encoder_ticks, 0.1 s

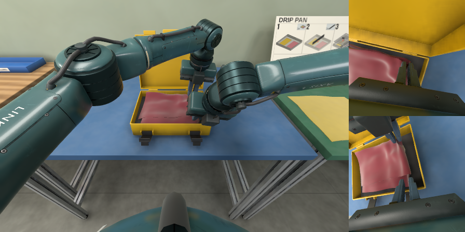R joints 114 36 -108 127 -110 67 -81, 440 -74 886, 53 15 -84, 1 -98 -18, 12. L joints 99 -13 -95 40 89 -91 52, 577 -66 885, 18 10 -98, 0 -99 -11, 7. Torso joints 249. Base. Head 0 42. Camera 113 0 1184, 74 0 -67, 0 -100 0
3349,2459,821,3492,801,2814,1131,12,3178,1897,969,2498,3066,1012,2634,7,249,0,0,2048,2048,2525

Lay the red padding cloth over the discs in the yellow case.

3350,2457,821,3490,805,2816,1129,22,3177,1899,968,2500,3065,1012,2635,22,249,0,0,2048,2048,2524
